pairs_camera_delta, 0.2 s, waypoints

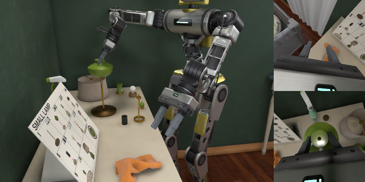R -200 -167 1234, -53 83 20, -17 -34 93, 57. L 75 114 691, -51 85 -14, -62 -26 74, 50. Base. Camera 570, -2 -94 -34

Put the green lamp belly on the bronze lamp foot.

R: position x=+1 y=+5 z=+1 rotation rx=+0.0 ry=+0.0 rz=+0.1 grip=-14 | L: position x=+1 y=+0 z=+0 | base forward=+0 left=+0 turn_left=+0.0
